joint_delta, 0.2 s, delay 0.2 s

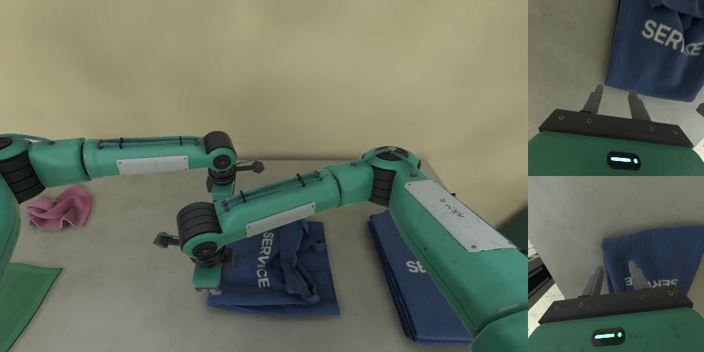R joints 76 2 -96 112 74 -89 21, 346 108 920, -1 0 -100, 100 0 -1, 48. L joints 83 32 -98 103 81 -80 -18, 551 103 919, 0 -1 -100, -100 1 0, 48. Torso joints 683. Base. Head 0 46. Camera 136 2 1475, 69 0 -72, 0 -100 0

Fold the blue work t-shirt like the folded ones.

R492494490492485506501497 L492502496497492506497497 B500500500
